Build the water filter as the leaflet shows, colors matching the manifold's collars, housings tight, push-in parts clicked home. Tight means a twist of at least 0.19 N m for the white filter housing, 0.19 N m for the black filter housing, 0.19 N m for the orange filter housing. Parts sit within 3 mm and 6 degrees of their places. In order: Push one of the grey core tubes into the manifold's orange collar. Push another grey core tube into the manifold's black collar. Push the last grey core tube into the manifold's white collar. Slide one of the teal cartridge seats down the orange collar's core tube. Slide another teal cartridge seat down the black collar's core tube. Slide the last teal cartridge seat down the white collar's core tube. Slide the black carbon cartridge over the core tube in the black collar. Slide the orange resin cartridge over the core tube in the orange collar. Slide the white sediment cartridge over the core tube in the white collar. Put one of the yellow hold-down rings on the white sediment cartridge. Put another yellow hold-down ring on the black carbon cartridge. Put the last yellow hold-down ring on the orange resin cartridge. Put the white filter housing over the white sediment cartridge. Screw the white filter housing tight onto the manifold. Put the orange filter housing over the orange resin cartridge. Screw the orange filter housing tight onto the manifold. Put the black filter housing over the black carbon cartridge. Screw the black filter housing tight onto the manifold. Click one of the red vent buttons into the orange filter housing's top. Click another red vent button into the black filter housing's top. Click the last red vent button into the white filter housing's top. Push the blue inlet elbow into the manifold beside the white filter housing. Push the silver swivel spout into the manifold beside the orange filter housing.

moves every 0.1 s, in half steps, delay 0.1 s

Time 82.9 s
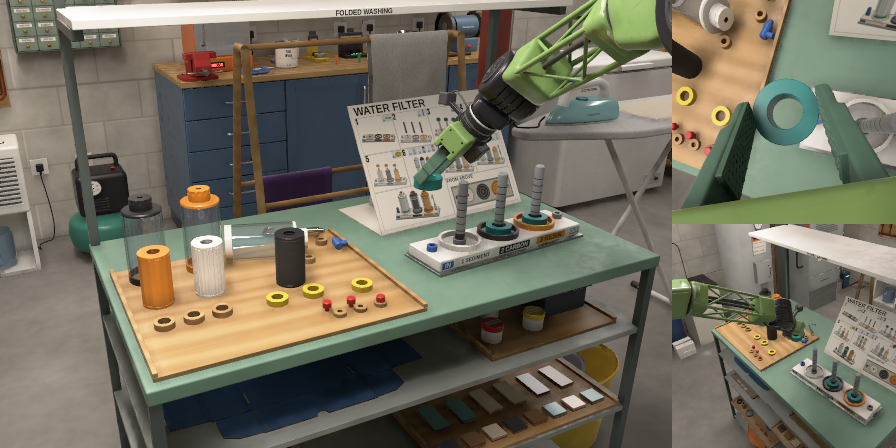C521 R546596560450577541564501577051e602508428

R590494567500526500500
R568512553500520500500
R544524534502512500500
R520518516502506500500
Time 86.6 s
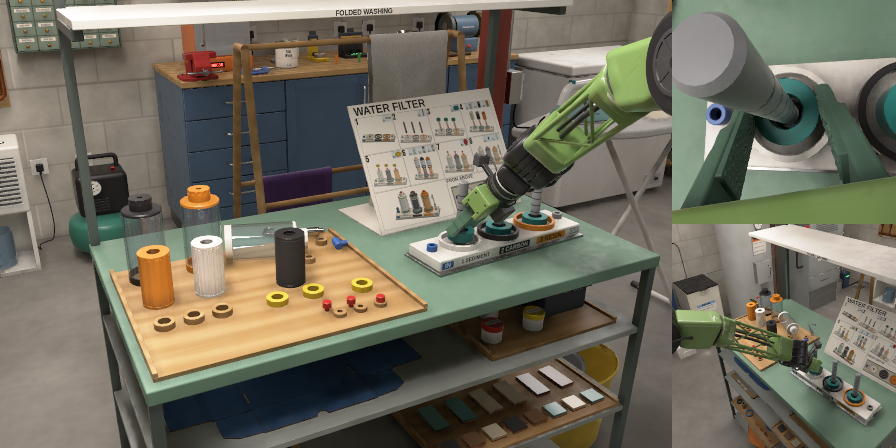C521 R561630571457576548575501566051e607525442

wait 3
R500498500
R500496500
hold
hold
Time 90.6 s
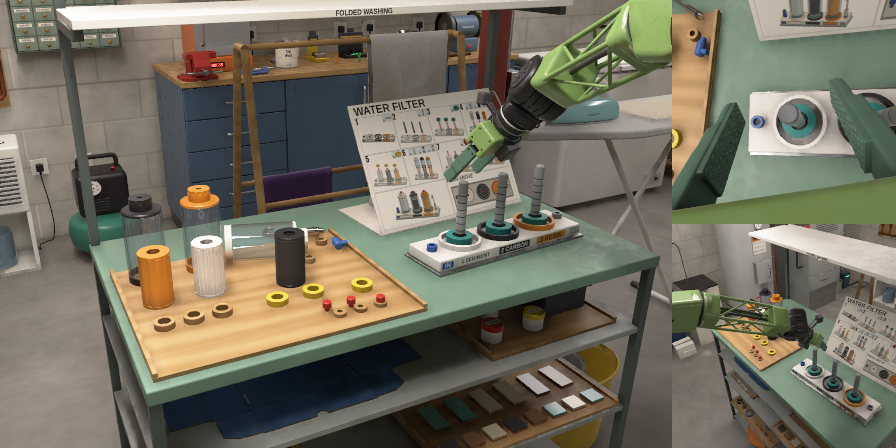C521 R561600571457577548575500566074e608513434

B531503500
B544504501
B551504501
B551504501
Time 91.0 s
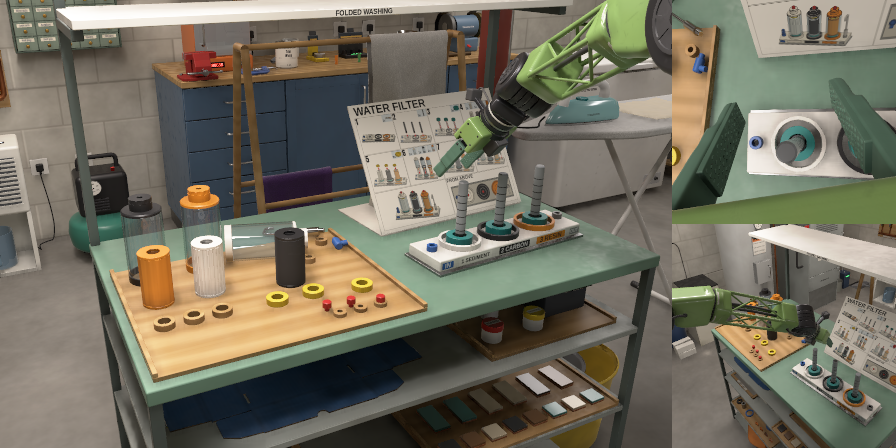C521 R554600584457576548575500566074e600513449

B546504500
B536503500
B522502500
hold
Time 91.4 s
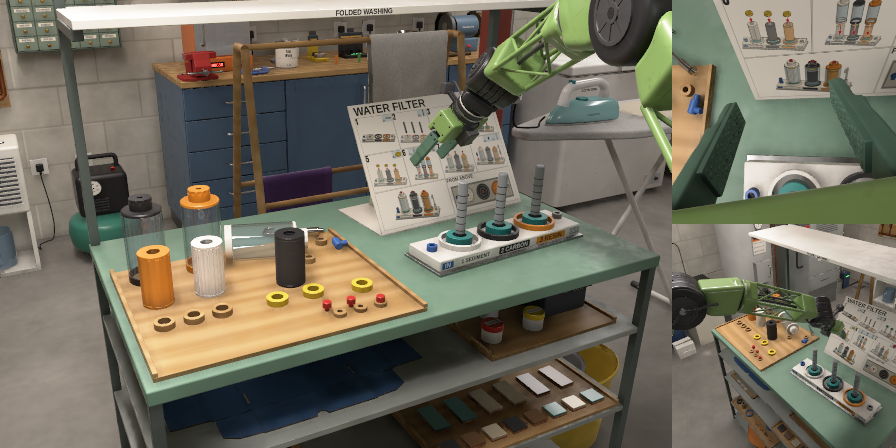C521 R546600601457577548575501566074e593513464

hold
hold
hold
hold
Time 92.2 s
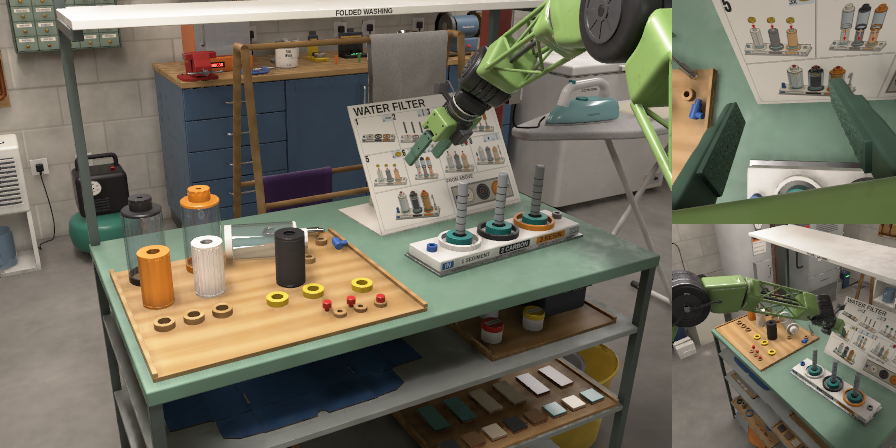C521 R543600599459578547576501565074e592513463

R427514433482508486500
R418516428480510484500
R420516426480510484500
R420516426480508484500
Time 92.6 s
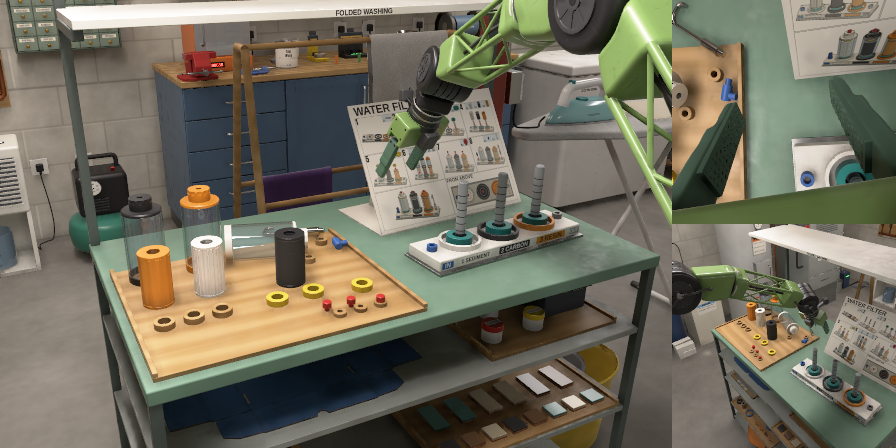C521 R525604582472588537580501560074e577508455

R420514424480508486500
R420514426480510486500
R420514424480510486500
R420514424478508486500
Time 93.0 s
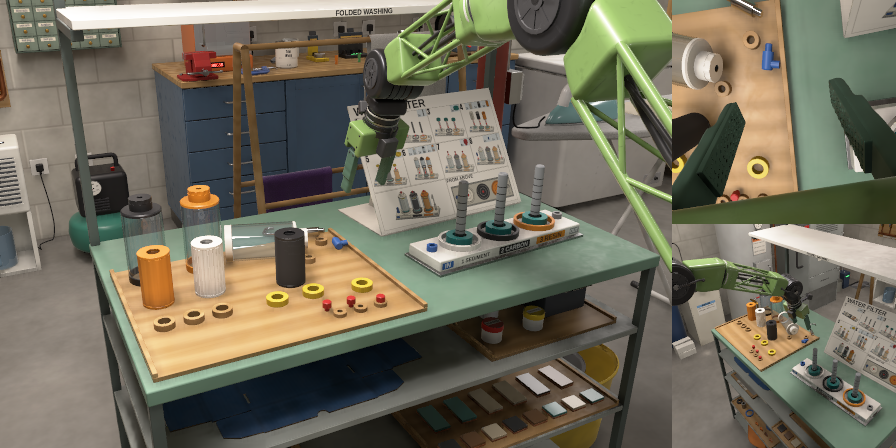C521 R510606568482594528584500555074e567508452

R418514424479508488500
R418512426479508488500
R418514424479508488500
R420514424479510488500
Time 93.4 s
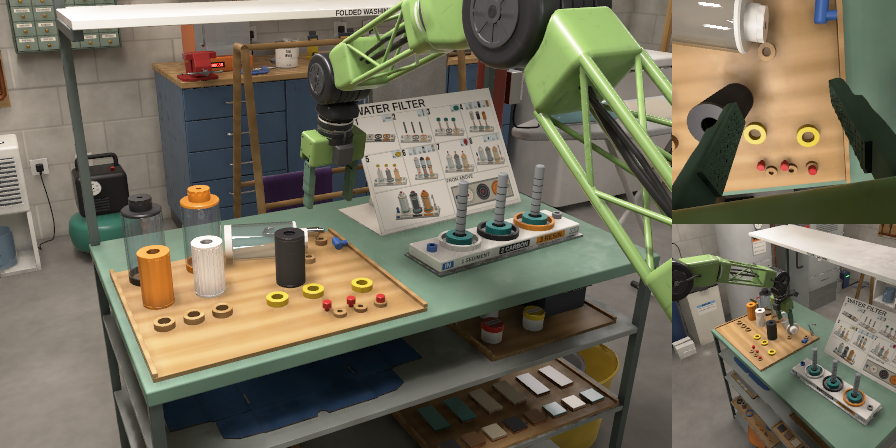C521 R493609552492599514587500549074e554511448

R424514428479508488500
R442524448483506492500
R465532470489504495500
R484520486
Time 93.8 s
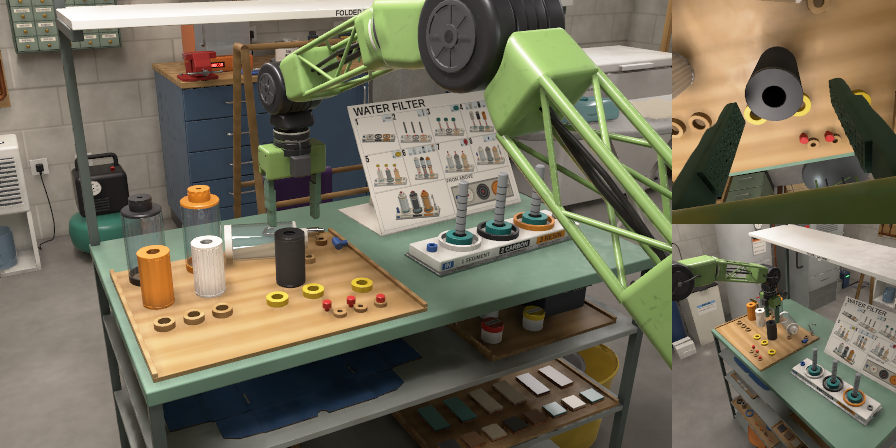C521 R478614539500600501590500544074e541518446

R495506494
hold
hold
hold
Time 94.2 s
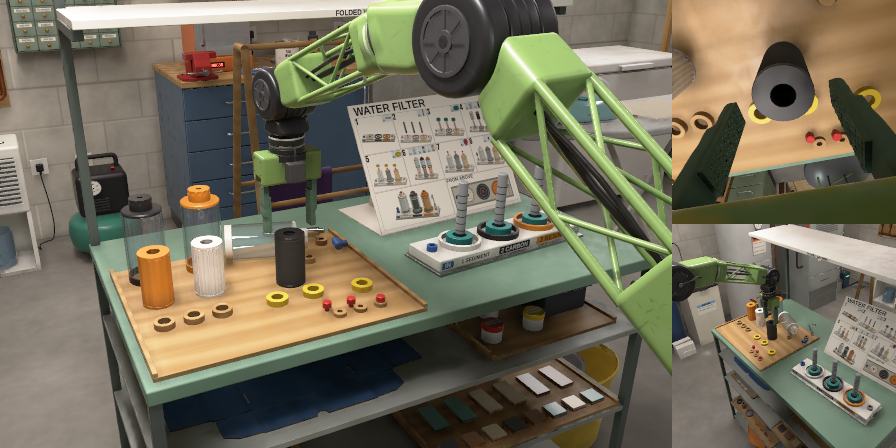C521 R478615538500600500590500544074e540519446

hold
hold
R502502500
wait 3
R498514500
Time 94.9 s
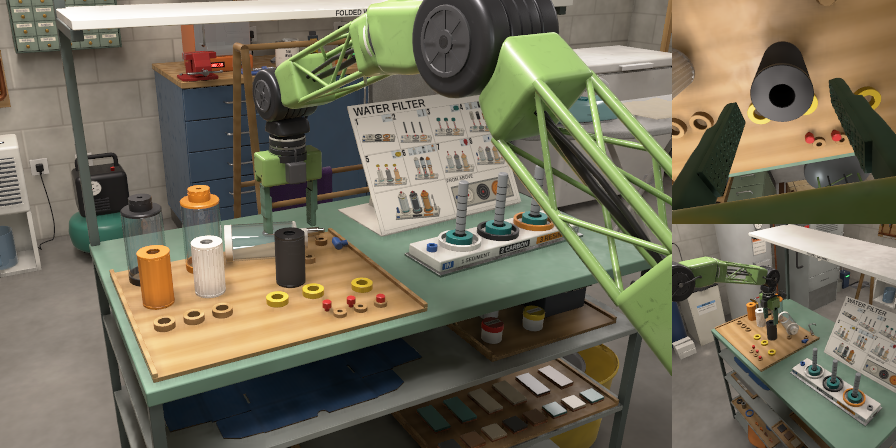C521 R478615538500600500590500544074e540519446

R498530500
R498540502
R500534502
R500526500
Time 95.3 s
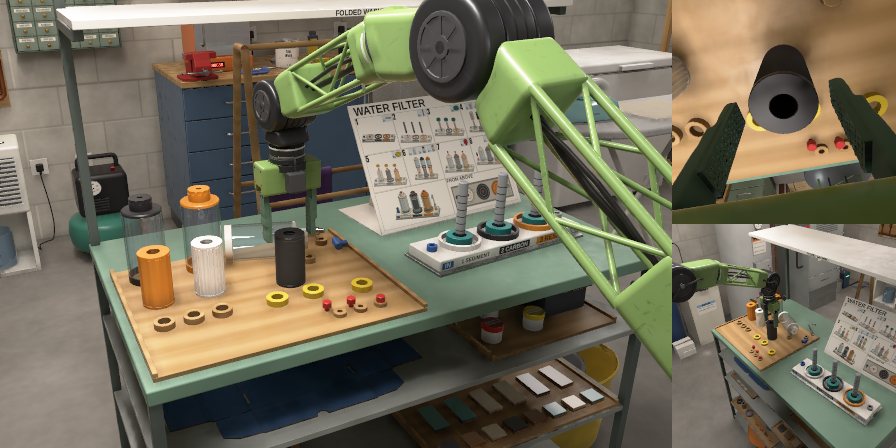C521 R478622538500600500590500544074e539521448

R500520500
R500512500
hold
hold
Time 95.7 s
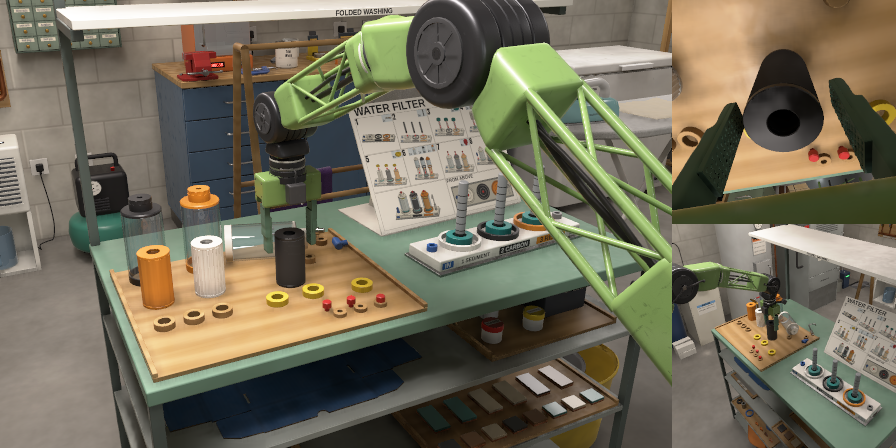C521 R478625538500600500590500544074e539522448

R500500500500500500469
hold
hold
hold
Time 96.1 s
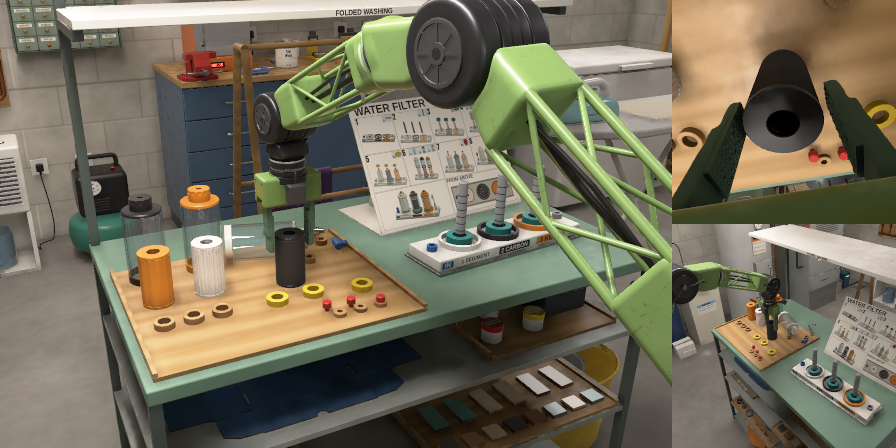C521 R478625538500600500590500544060e539522448

hold
hold
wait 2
R500490500
R504478502
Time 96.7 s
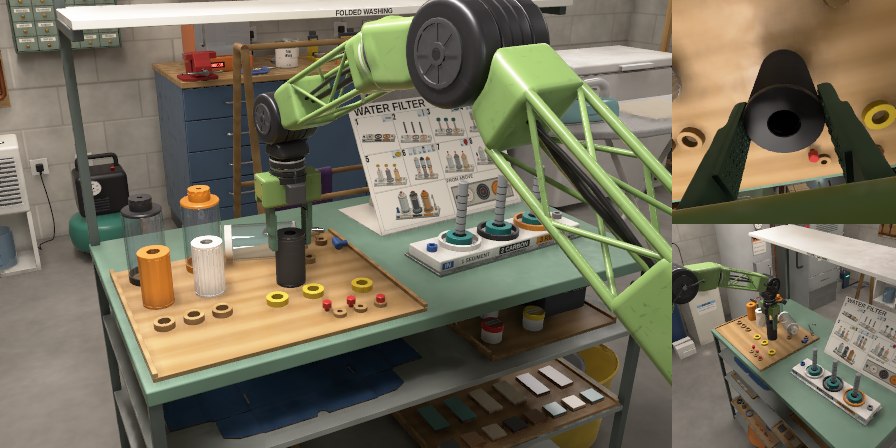C521 R478625538500600500590500544055e539522448

R527460509500502500500
R552448521500504500500
R574444530500506502500
R582450534500506500500
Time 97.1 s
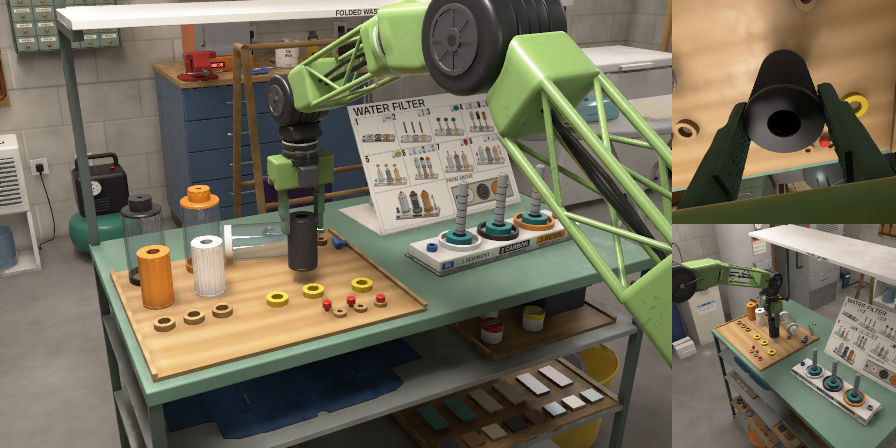C521 R487615542500600500591500542055e546517448

R588452537500506500500
R588450537500506500500
R588450537500506500500
R588452537500506498500
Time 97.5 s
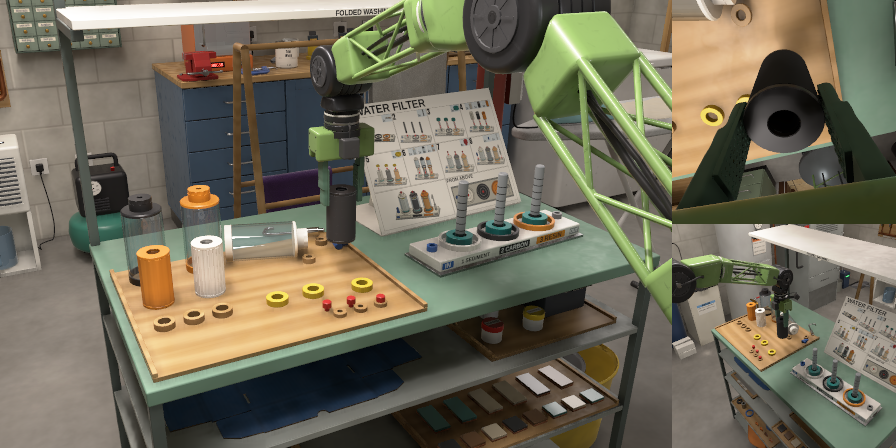C521 R504606549499600500592501538055e555513450

R588450537500506498500
R588452535500506500500
R588452537500506500500
R588452537500506500500
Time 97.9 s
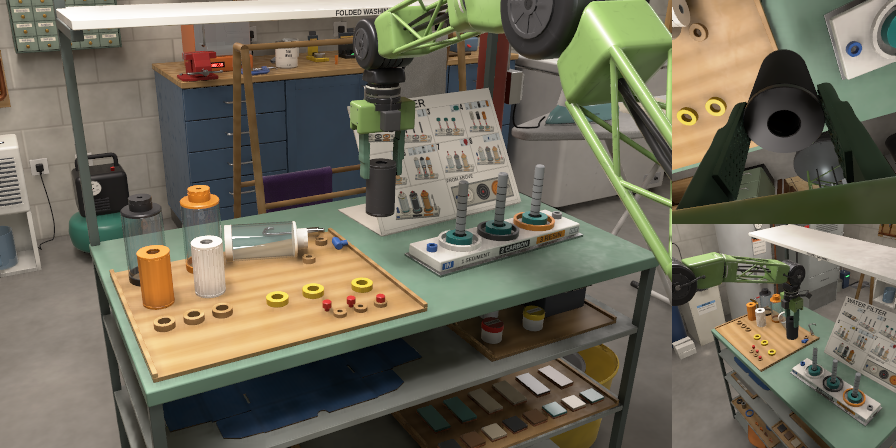C521 R523596556500600500594500534055e566509452

R588454537500508500500
R590454537500508500500
R590458537500506500500
R593462538500506500500
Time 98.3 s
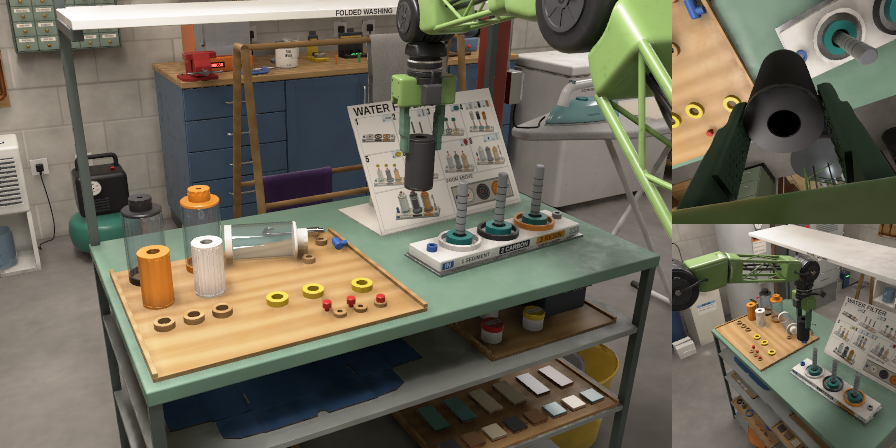C521 R542586564499600500596501529055e577508455

R595468538500506498500
R597476540500506498500
R597488540500506500500
R599496540500508500500
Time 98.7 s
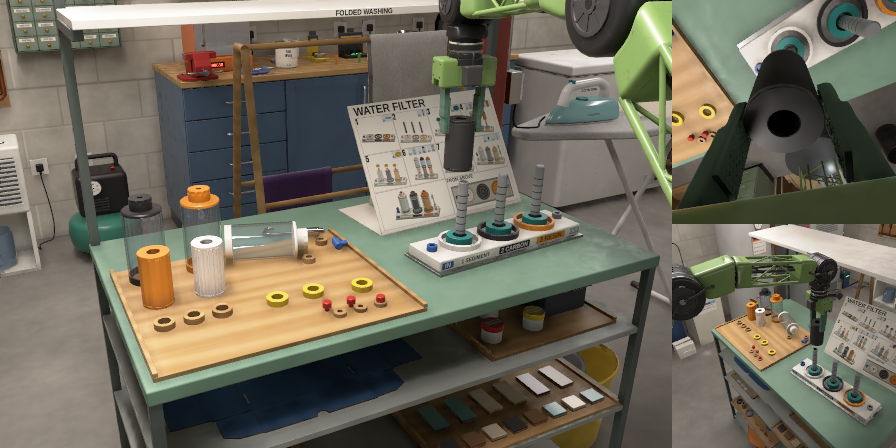C521 R562580573500600500597500525055e587510460

R597502540
R591510539500506500500
R567520529
R542528516
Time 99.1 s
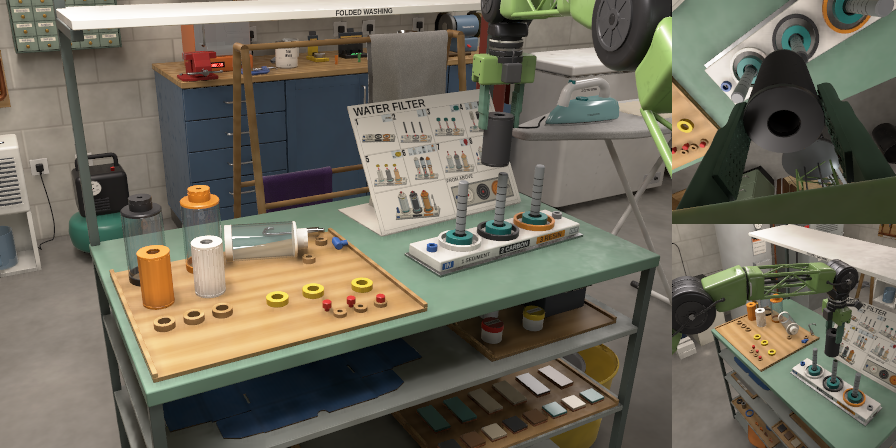C521 R583581581499600499598501520055e598515466

R517518506502502498500
hold
hold
hold
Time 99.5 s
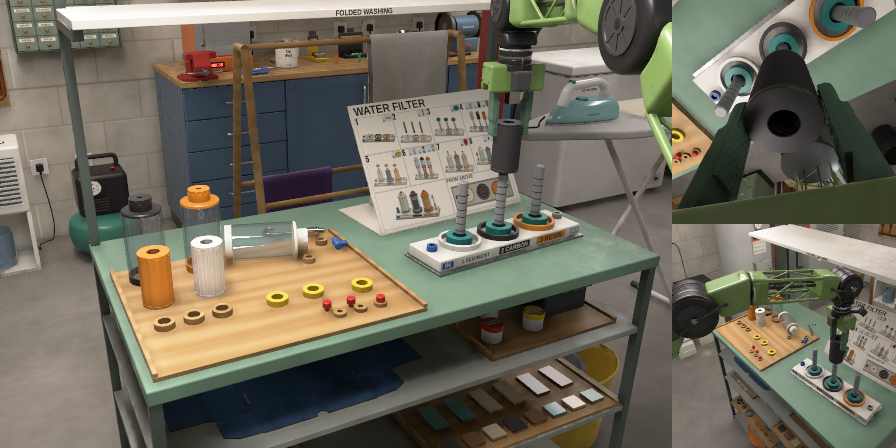C521 R586584583500600500598500519055e601517468

R500508498
R500516498
R500524498
R500530500
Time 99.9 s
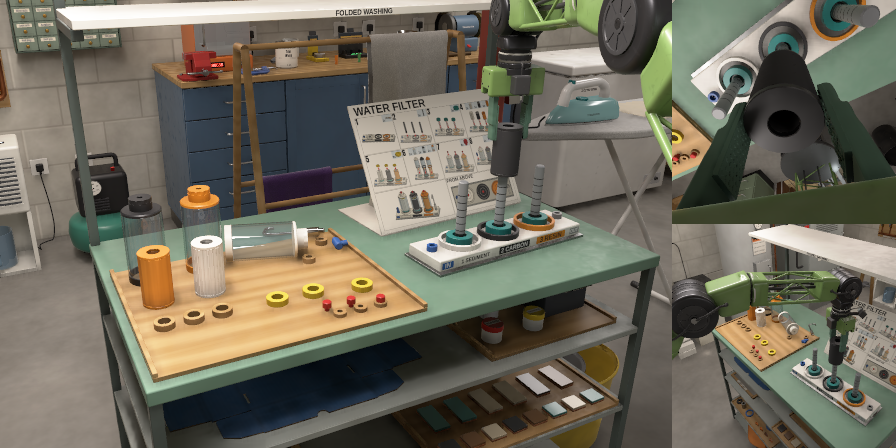C521 R586587582500600500598500519055e601517468

R500548500
R500566500
R500574500
R500572500
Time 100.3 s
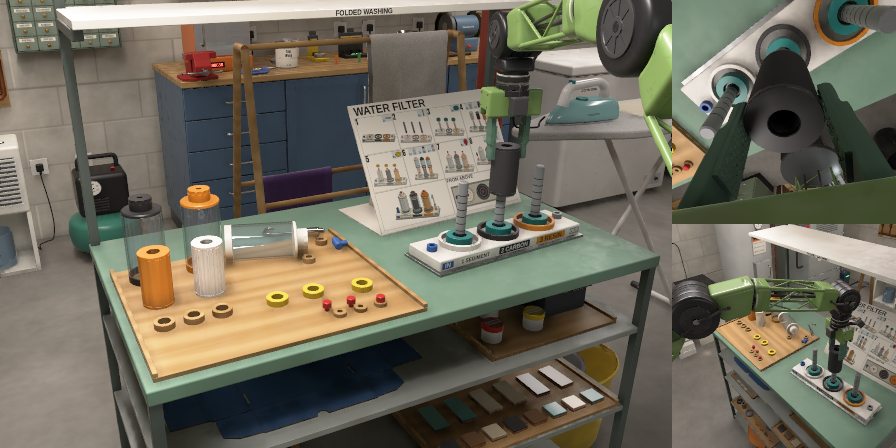C521 R586598582500600500598500519055e600518469

R500568500
R500562500
R500542500
R500524500
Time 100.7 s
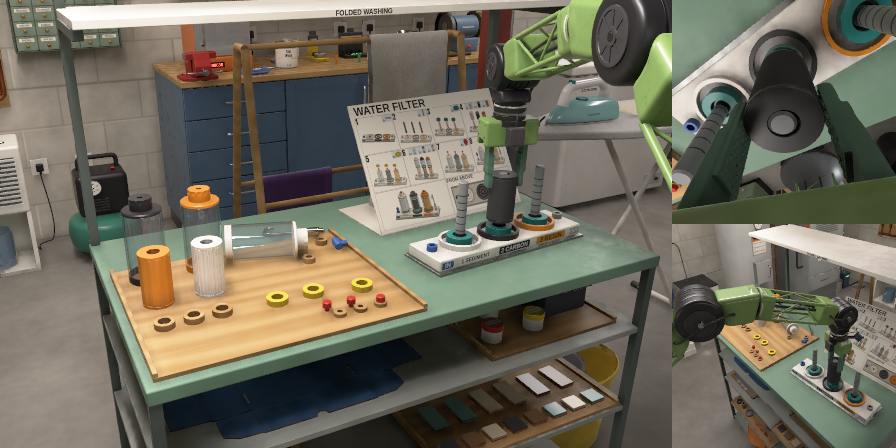C521 R586613582500600500598500519055e600521471

R500508498
hold
hold
R500500500
R500500500500500500513
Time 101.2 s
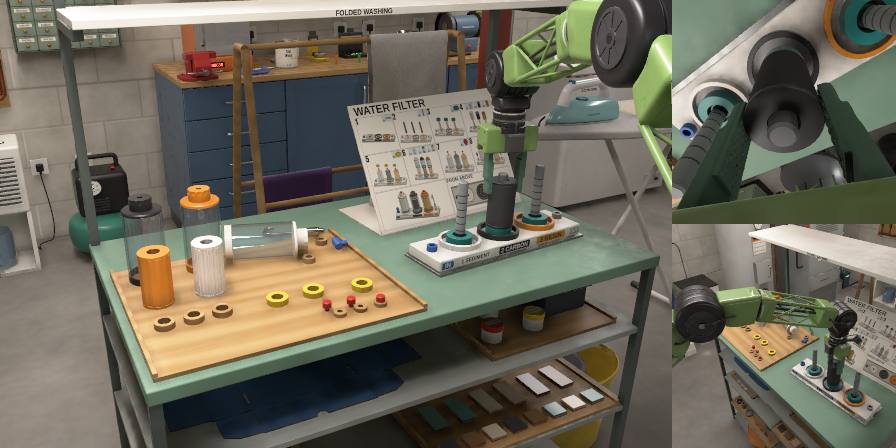C521 R586615582500600500598500519055e600522471

hold
hold
hold
R500498500
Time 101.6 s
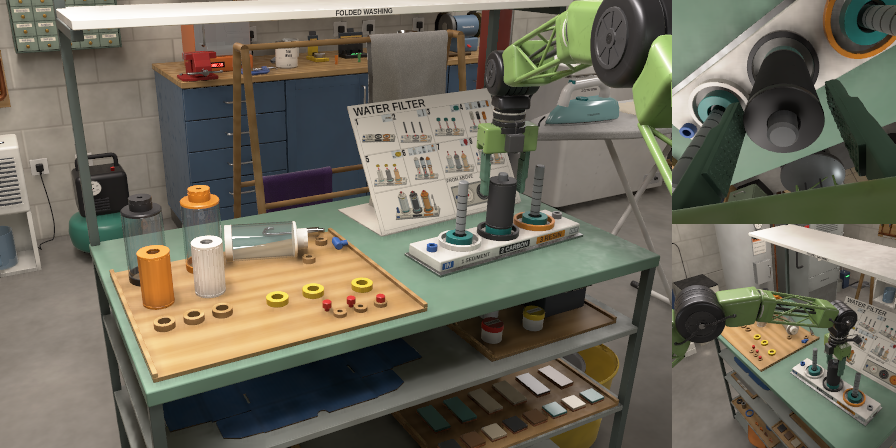C521 R586615582500600500598500519068e600522471

R500482500
R500462500
R500444500
R494434499500498500506
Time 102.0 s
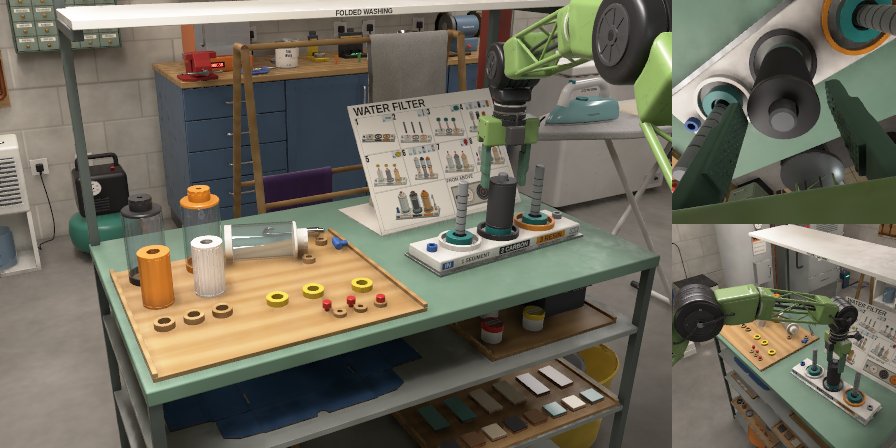C521 R586609582500600500598500519068e600521471

R466432487502490502500
R435438477506480501500
R412448469508474503500
R400460464508472503500
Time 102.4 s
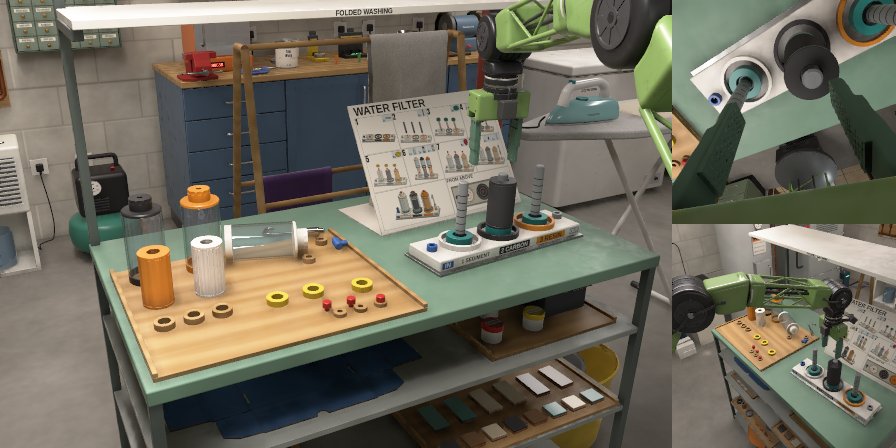C521 R574594578498600504595500531074e595512463

R395478463508470503500
R389490460511470505500
R391500461509470505500
R389504460509470505500
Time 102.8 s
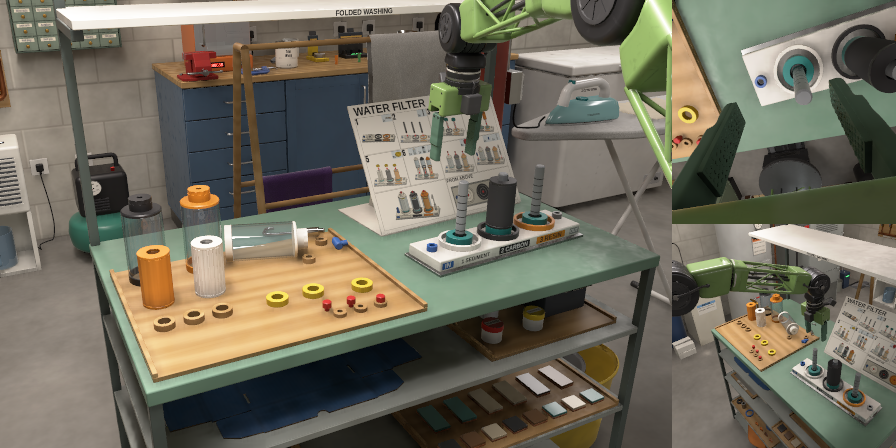C521 R551591570494599510586500551074e585505454

R389514462509470507500
R391514457509470507500
R391514457507470507500
R387516460507470507500
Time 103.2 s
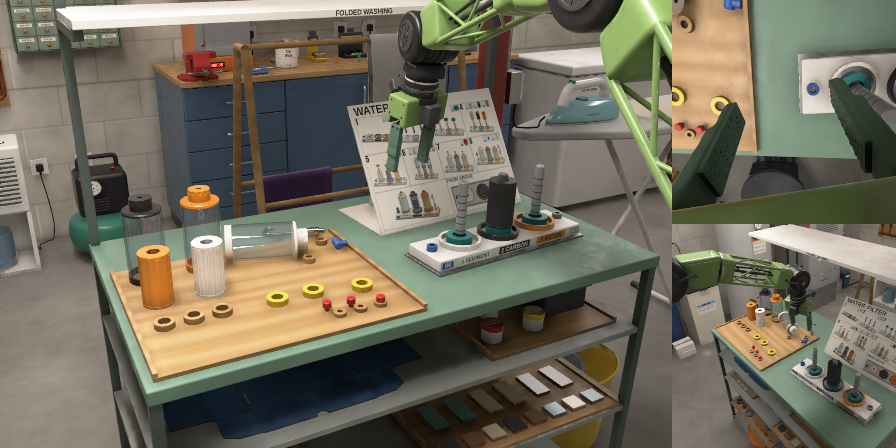C521 R530594562488598514574500567074e577502449

R389516460507470507500
R389516458505470510500
R389518458505470510500
R391516459505470510500
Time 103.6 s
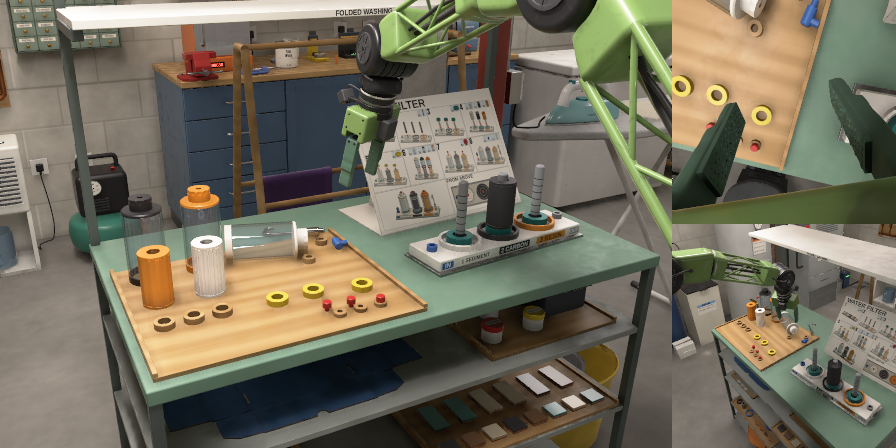C521 R503598552478597514555500584074e565502444

R389514458505470510500
R389516458505470510500
R389518456503470510500
R391516457503472510500
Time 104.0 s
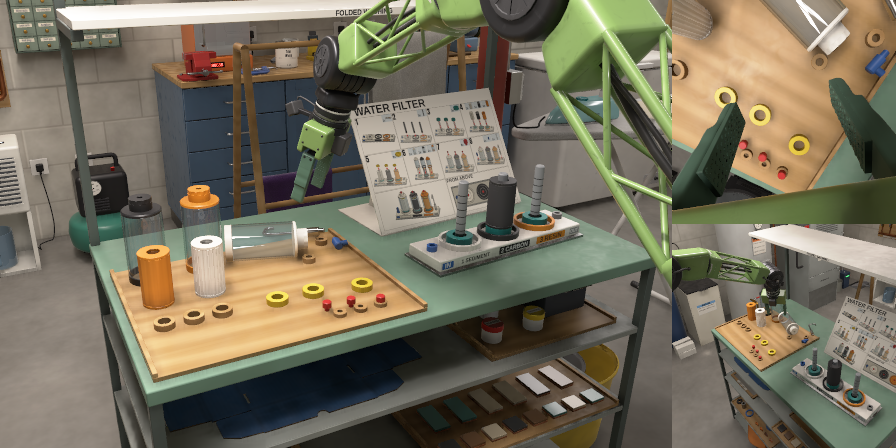C521 R482601544470595512537500593074e557503441

R391514457503470512500
R389514456501470512500
R391518455501470510500
R388518454501470510500
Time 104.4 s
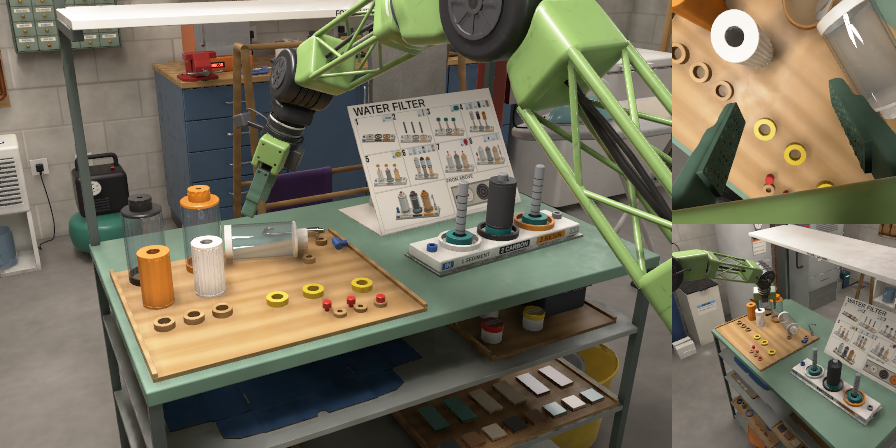C521 R456605533461592505513500599074e543510440

R390514453501470512500
R391516455499472512500
R392516453499472510500
R397520457499472510500
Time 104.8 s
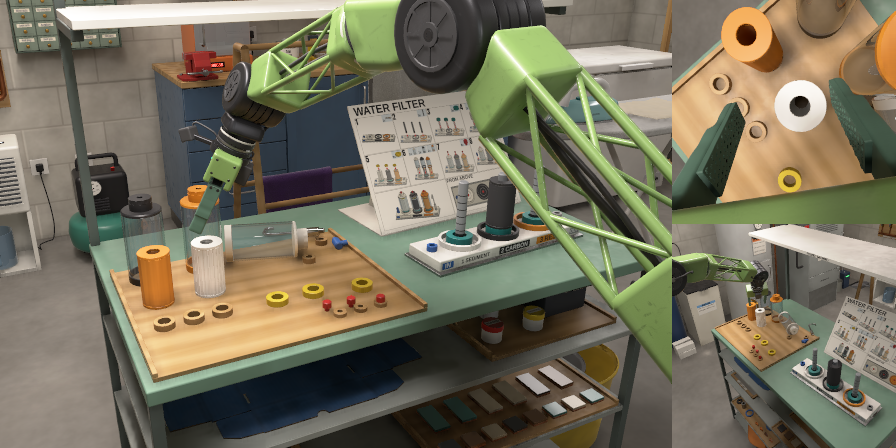C521 R435608525454589497495500600074e534516440

R420526466499478508500
R450530479499488506500
R477520490
R492506497500498502500
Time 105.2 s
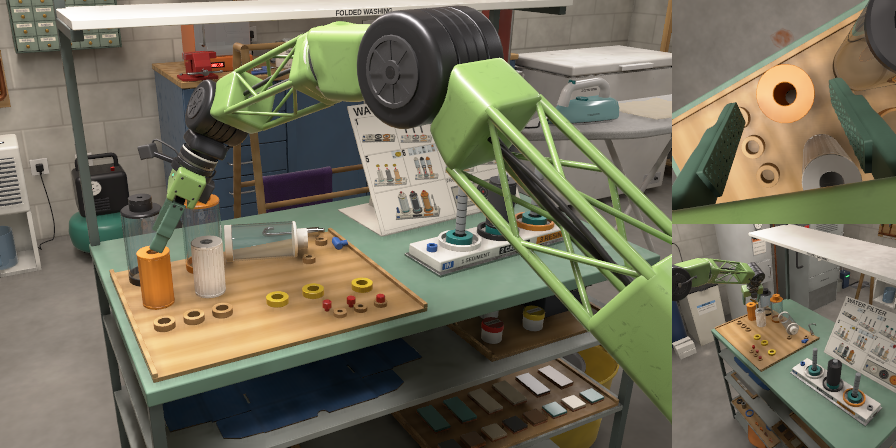C521 R420613518451587490481500598074e524526440

hold
R500500502500500500500
R500504502
R496518500
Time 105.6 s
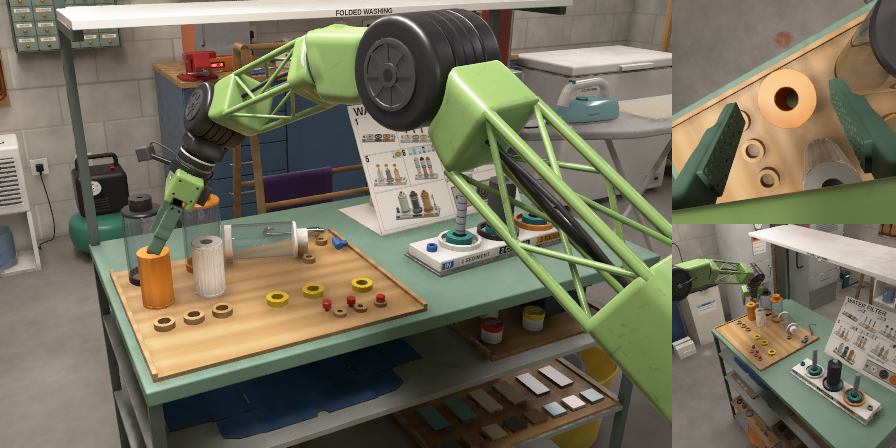C521 R420613518451586490481500598074e524526440

R492534499
R490542499
R492540499
R492532501
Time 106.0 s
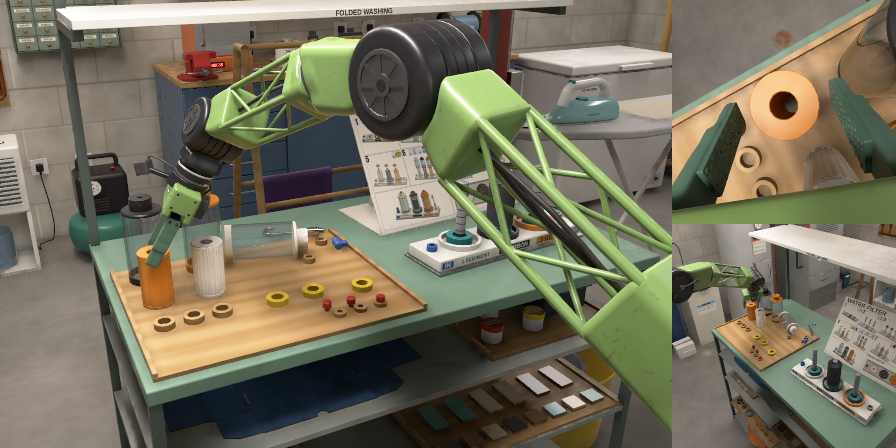C521 R418621518451587490481500598074e522530442

R494524501
R496512500
hold
R500500500500500500469
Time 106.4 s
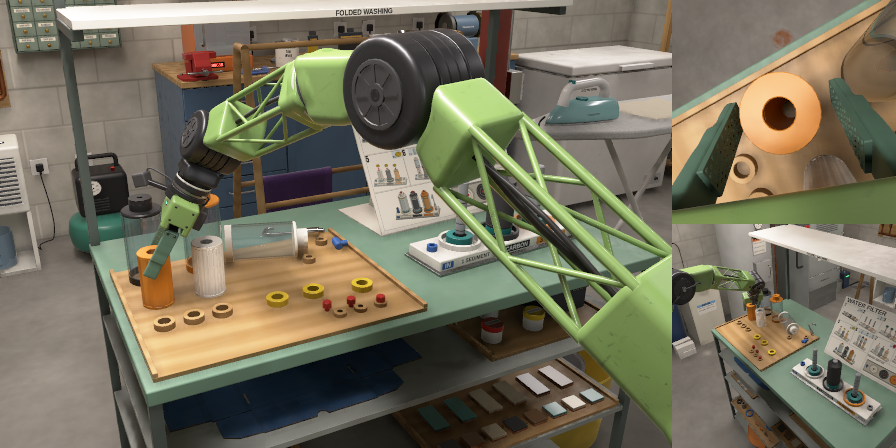C521 R417624518451586490481500598074e521532442

hold
hold
hold
hold
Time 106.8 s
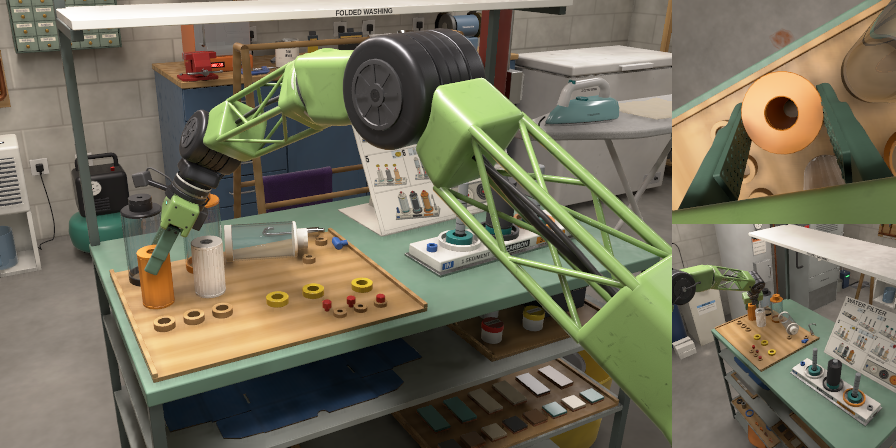C521 R417625518451586490481500598054e521532442

hold
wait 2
R500490500
R504478496
R526462479500502500500
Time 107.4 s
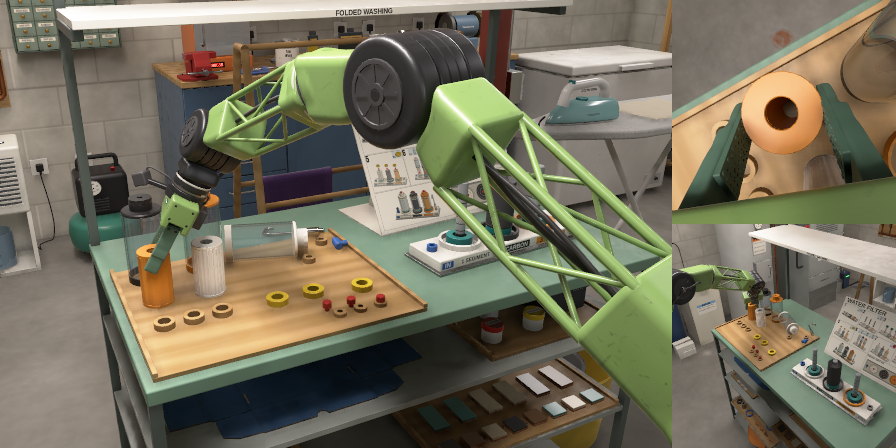C521 R417624518451587490481500598054e521532442

R553454464500504500500
R578450459500508500500
R593460466500512498500
R602466477500516498500
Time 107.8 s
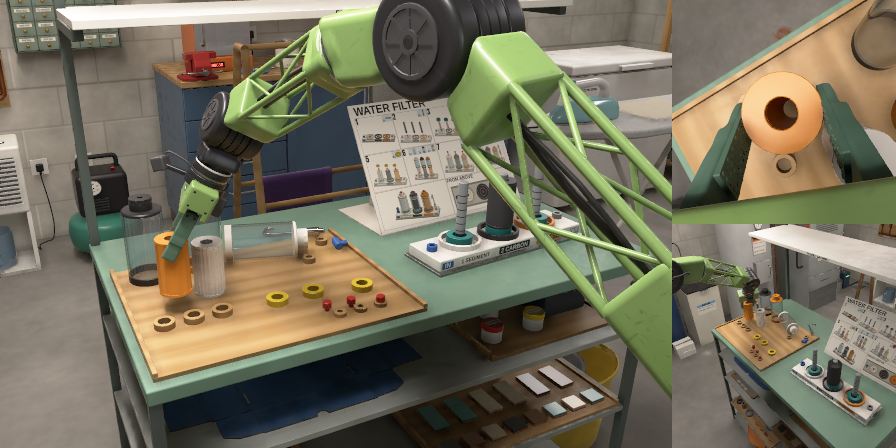C521 R432614510450586494487500599054e532512434

R607468487500520500500
R609472500498522500500
R608470513498524498500
R603470527500526498500
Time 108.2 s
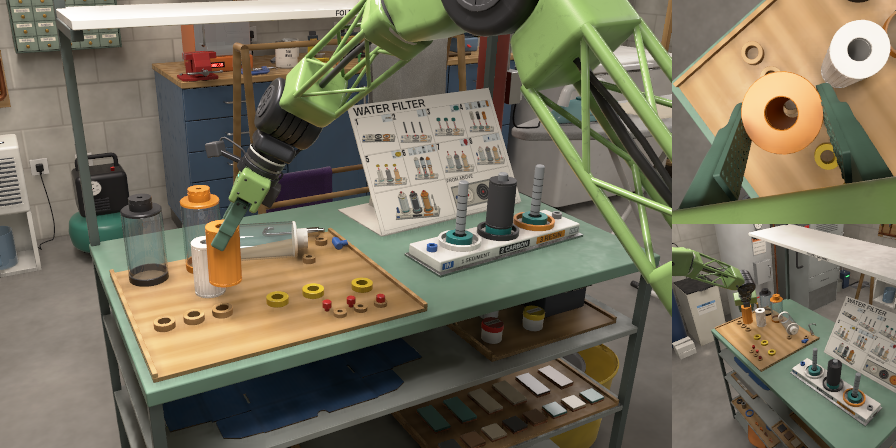C521 R452608509449586500501500600054e544500429

R603470537500528500500
R601470546500528500500
R600472552500528498500
R596472554500530498500
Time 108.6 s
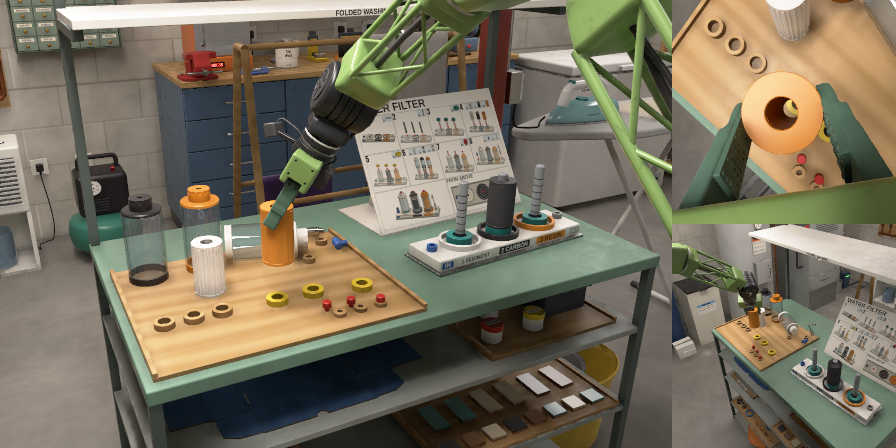C521 R474602518451586510521500598054e557491426

R594472556500530500500
R597470558500530500500
R597472558500530500500
R595474558500530500500
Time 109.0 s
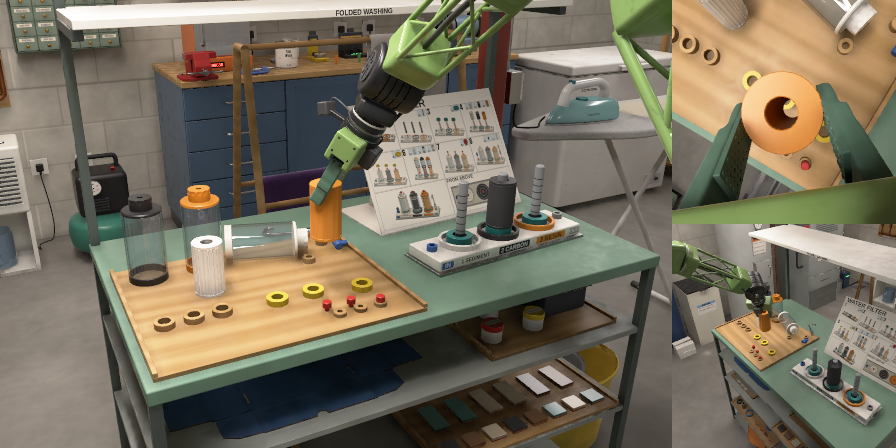C521 R497596532455586522545501589054e571486427

R597472558500530500500
R597472558500530498500
R597472558502530498500
R596472556502530500500
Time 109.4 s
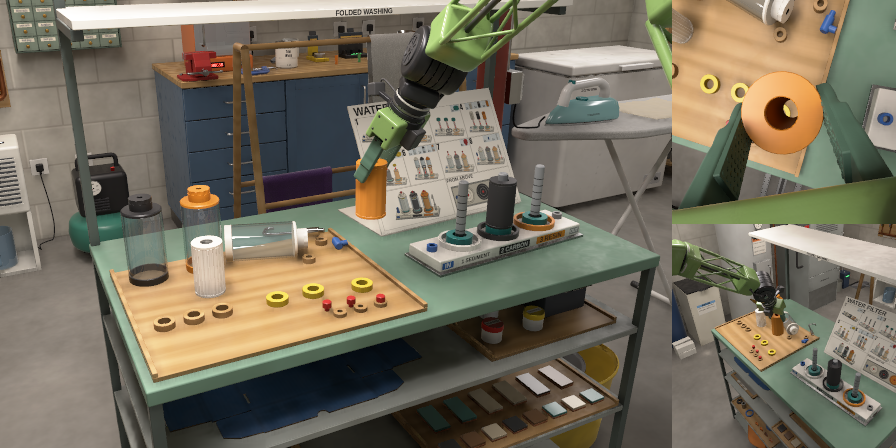C521 R518590544461587531563500577054e580483428

R598472556500530500500
R597474558500530500500
R597476558500530500500
R599478558500530500500
